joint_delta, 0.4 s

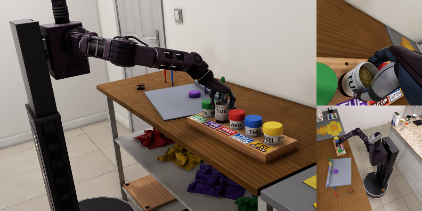R joints 89 84 -107 87 -125 48 -119, 464 -542 94, 2 -3 -100, 77 -64 3, 46, tips 14 8 104, 20 67 105, 5 66 105, -8 36 47, -18 35 42. Torso joints 698. Base. Camera -276 -1503 549, 42 84 -34, 88 -47 -9

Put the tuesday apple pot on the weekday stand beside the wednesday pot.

R494494498494498494506485t501516499i499492499m500491498r500499501l500500500 B500500500
